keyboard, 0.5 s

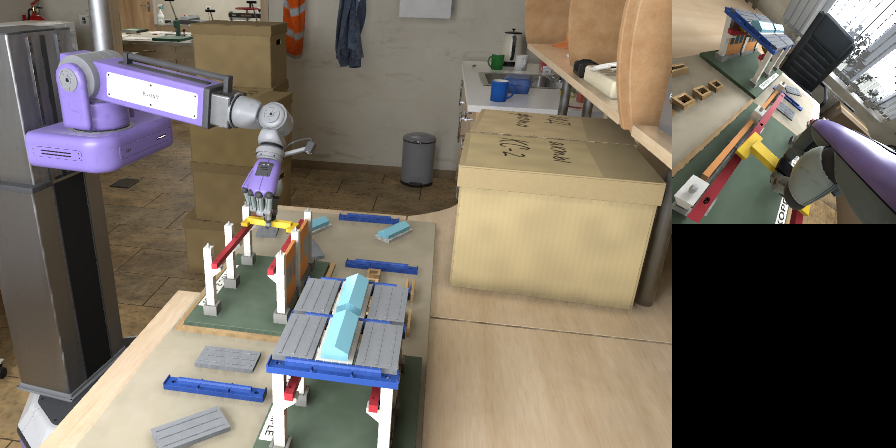R -140 502 1225, 1 100 6, -23 6 -97, 0, tips 17 38 121, 16 62 122, 7 32 70, -8 29 64, -17 31 56. Base. Camera 673, 1 38 92, 100 -2 0

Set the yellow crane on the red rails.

> f4 w1 thumb -2 -1 -1 middle 0 1 0
